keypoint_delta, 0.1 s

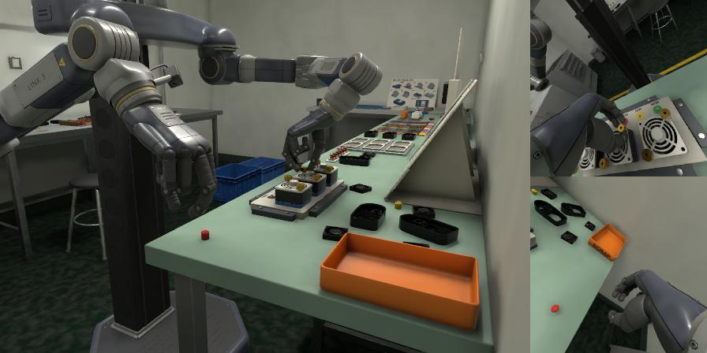R -109 168 483, -1 100 0, 88 1 -47, 24, tips 15 28 125, 24 66 126, 7 66 126, -10 40 66, -21 39 59. L 92 198 841, 0 100 0, 96 0 -27, 14, tips 15 -32 124, 24 -61 125, 6 -61 125, -10 -43 55, -22 -42 51. Base. Camera 267, 0 26 97, 100 0 0

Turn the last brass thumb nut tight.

R500500500496500502504500497t500500500i500500500m500500500r500500500l500500500 L499501500500499511507500488t500500500i500500500m500500500r500500500l500500500 B500500500
